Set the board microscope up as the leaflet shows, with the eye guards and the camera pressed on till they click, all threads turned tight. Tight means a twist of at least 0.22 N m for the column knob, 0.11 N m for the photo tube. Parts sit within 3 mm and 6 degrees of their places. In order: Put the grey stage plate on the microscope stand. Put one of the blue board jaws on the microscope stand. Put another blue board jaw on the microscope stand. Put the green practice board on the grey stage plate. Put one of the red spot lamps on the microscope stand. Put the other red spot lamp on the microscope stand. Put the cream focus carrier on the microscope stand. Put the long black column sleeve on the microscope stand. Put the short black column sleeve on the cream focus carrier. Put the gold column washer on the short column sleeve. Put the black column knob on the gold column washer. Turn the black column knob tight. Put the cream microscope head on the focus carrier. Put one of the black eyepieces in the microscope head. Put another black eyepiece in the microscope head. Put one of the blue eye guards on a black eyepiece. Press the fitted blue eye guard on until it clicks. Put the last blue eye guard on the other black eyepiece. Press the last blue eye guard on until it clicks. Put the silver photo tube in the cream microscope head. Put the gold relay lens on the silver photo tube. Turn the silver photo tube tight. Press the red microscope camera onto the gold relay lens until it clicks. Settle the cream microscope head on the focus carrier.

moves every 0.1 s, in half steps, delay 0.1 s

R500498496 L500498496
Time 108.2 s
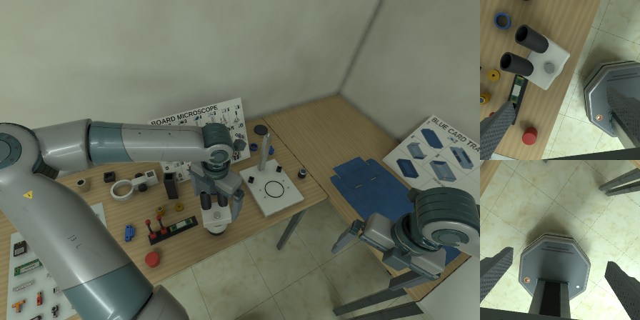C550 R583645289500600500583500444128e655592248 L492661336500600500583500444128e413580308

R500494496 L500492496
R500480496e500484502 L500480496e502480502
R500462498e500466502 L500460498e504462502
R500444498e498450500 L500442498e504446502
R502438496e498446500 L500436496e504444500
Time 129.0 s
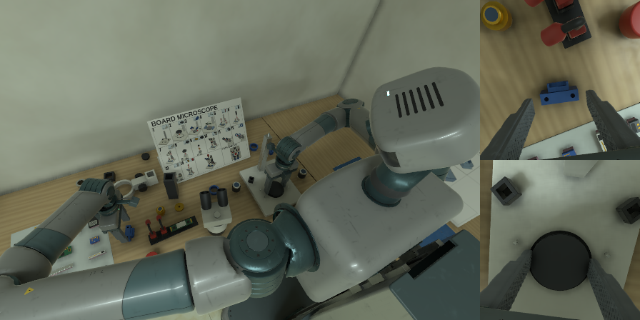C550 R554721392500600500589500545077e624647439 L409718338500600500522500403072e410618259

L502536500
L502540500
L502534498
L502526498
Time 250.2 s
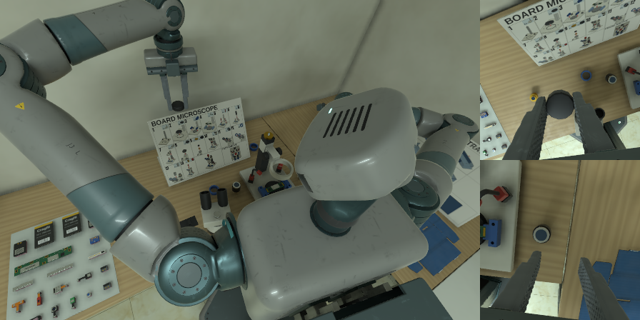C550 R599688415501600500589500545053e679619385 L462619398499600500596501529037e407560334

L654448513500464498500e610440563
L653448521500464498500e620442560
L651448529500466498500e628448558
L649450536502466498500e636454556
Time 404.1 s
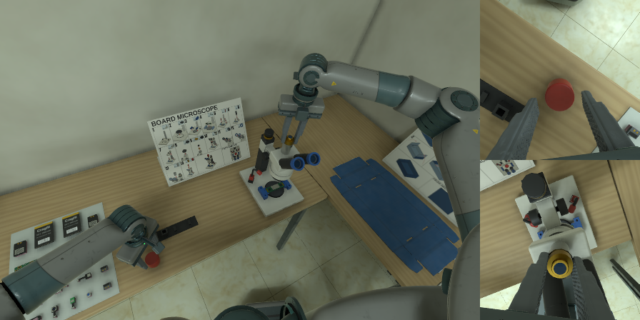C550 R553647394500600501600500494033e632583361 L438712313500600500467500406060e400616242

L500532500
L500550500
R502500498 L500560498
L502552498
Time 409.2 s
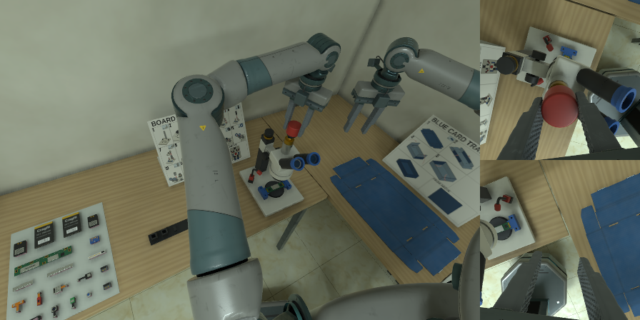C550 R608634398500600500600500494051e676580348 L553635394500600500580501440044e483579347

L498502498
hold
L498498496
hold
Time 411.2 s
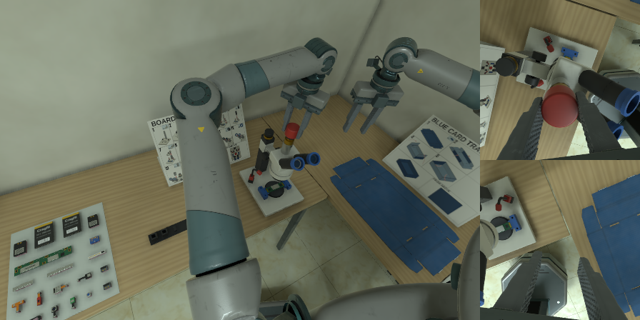C550 R608635398500600500600500494051e675580348 L553637394500600501580501440044e482580347

L500508496
L500508498
L500508498
hold
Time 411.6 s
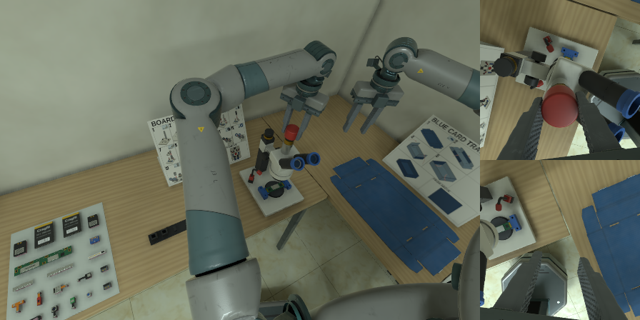C550 R608634398500600500600500494051e675580348 L553639394500600501580501440044e482580347

L498502496
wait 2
L498506498
L498512498
L498518498
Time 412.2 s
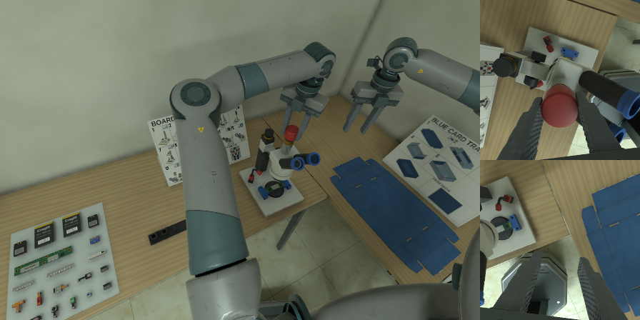C550 R608634398500600500600500494051e675580348 L553640394500600501580501440044e481580347

L498524498
L498530498
L498534498
hold
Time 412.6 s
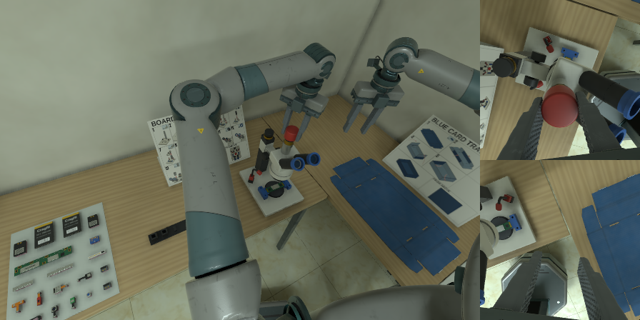C550 R608634398500600500600500494051e675580348 L553640394500600502580501440044e481581347

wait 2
L496526498
L496520498
L496512498
L498506498
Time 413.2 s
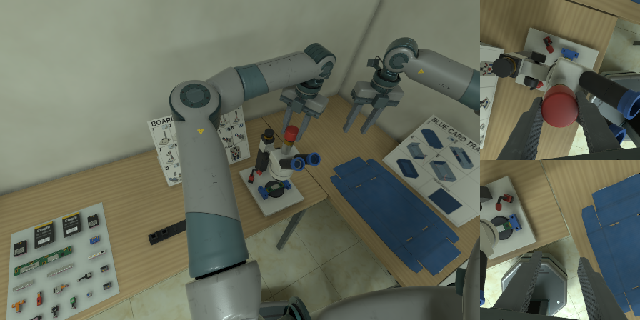C550 R608635398500600500600500494051e675580349 L553640394500600502580501440044e481581347

L498504498
hold
hold
hold
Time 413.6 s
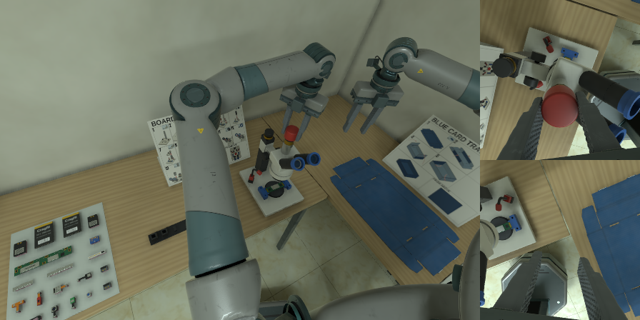C550 R608634398500600500600500494051e675580348 L553640394500600502580501440044e481581347

L500504498
L502504500
L504504502
L506504502
L506506502
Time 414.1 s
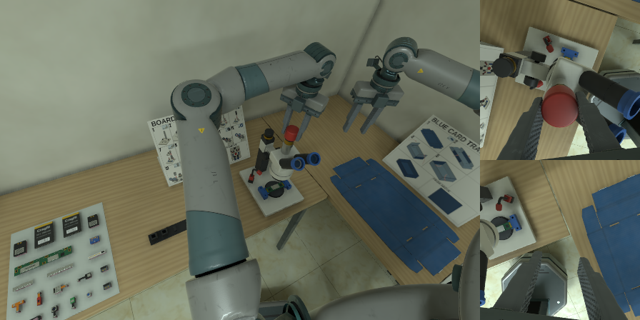C550 R607634398500600500600500494051e675580348 L553640394499600501580501440044e482581348

L506506502
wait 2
L506506502
L510506504
L512506504
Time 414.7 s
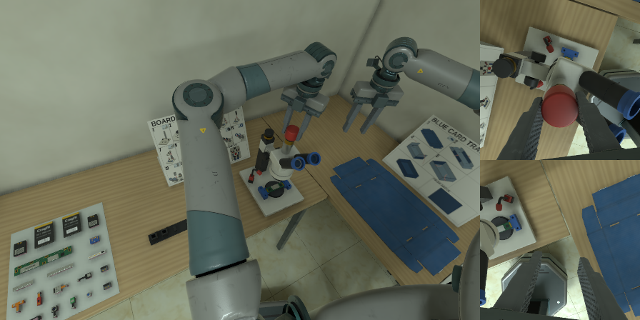C550 R607634398500600500600500494051e675580348 L553640394499600501580501440044e483581348

L512506504
L512506504
hold
hold
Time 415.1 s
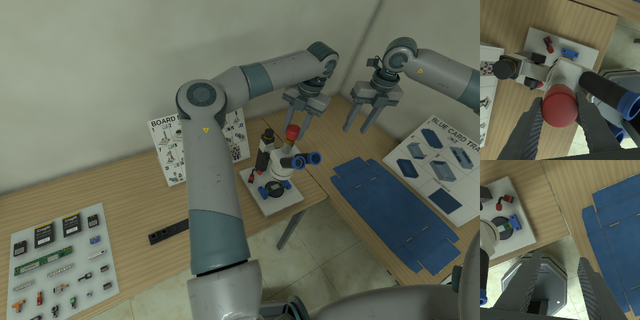C550 R607634398500600500600500494051e675580348 L554640395498600501580502440044e485581348

hold
L504504500
L500502498
L498500496
L496496496
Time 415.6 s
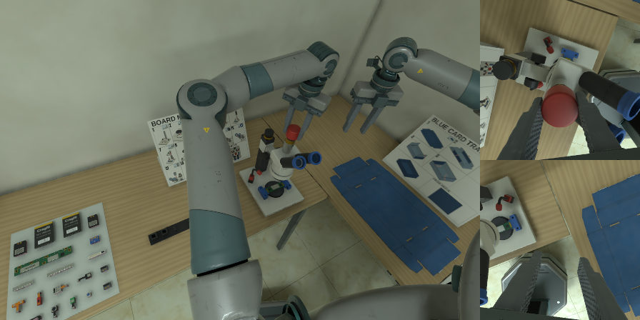C550 R607634398500600500600500494051e675580348 L554640395498600501580502440044e485581348

L498496496
hold
hold
L502496498502500498514
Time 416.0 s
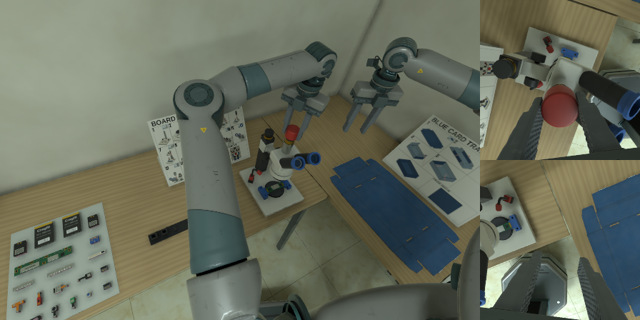C550 R607634398500600500600500494051e675580348 L554640395499600501580501440044e483581348

hold
hold
L500498496500500500500
hold
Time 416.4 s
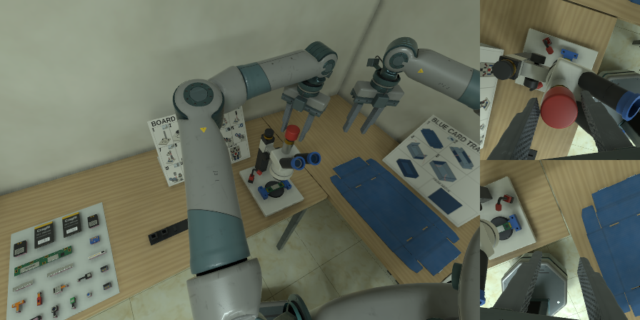C550 R608634398500600500600500494051e676580348 L554639395500600501580501440058e483581348

hold
L498498498
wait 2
L500498496500478500500e504494498
L500498492500454500522
L500498492500436498500
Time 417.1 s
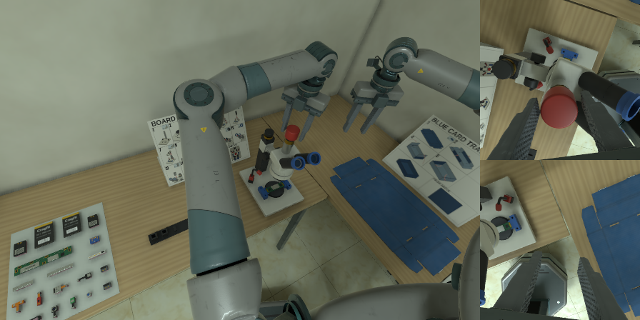C550 R608635398500600500600500494051e675580348 L554639395499600501582501442058e483581348

L500498490500432498533
L498498492500430498500
L498498490500430500520
L500498490500430500500e504486496
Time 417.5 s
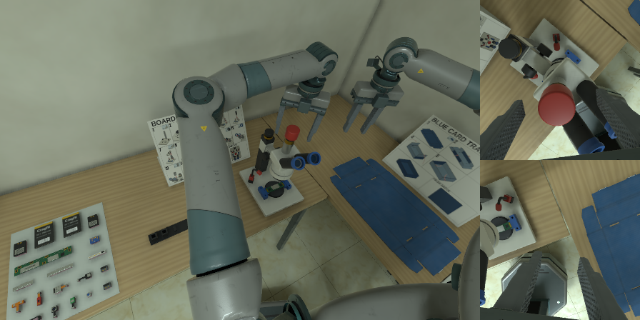C550 R608634398500600500600500494051e675580348 L554639394500600501597500477100e483579347

L500498490500432500500
L500498492500432498500
L500502492500434498500
L500516494500452498500
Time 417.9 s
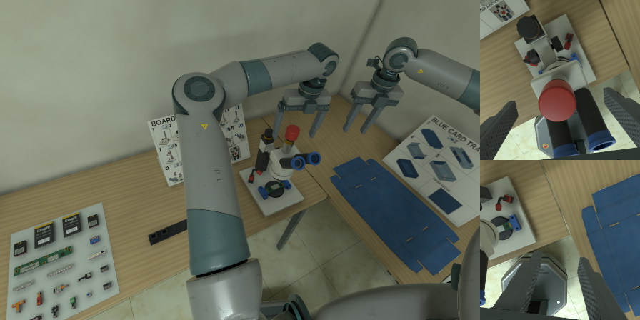C550 R608634398500600500600500494051e675580348 L554639393500600501598500518120e483576346

L498534494
L498556496
L498570498e498536512
L498578498
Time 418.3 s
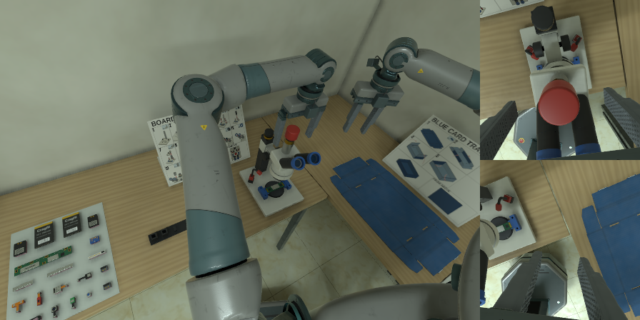C550 R608634398500600500600500494051e675580348 L555644392500600500592500538120e482578347

L498576498
L498566496
L498552498
L498538498
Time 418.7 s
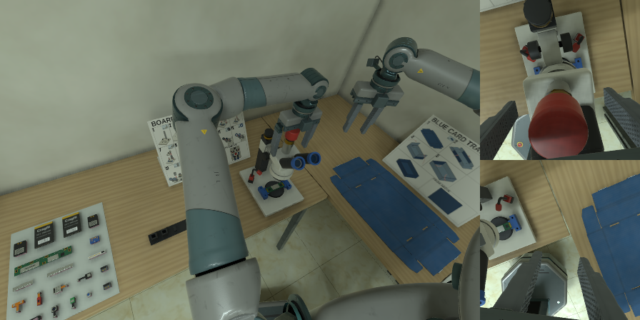C550 R608635398500600500600500494051e675580348 L555657392500600500592500538120e481585348

L498528498
L498516496
hold
hold
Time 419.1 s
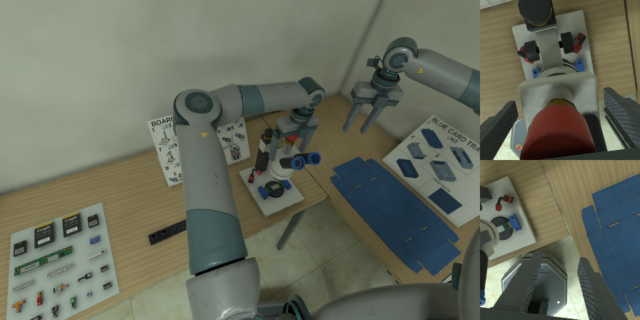C550 R608635398500600500600500494051e675580348 L554663392500600500592500538120e481588349

L500498498
L500498498
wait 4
L500498498
hold
hold
hold
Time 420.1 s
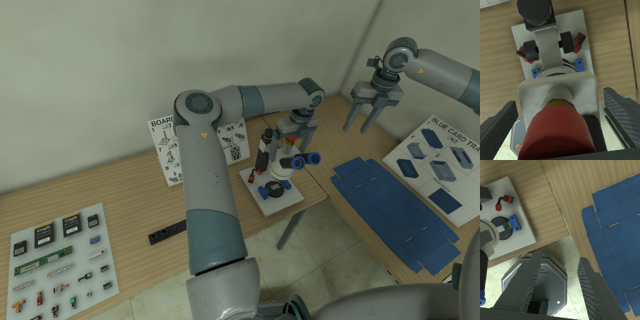C550 R608634398500600500600500494051e675580348 L555664392500600500592500538120e481588349

L498498496
L498498496500500500460
L498498496500500500460
L498498498500500500460
L498498498500500500490
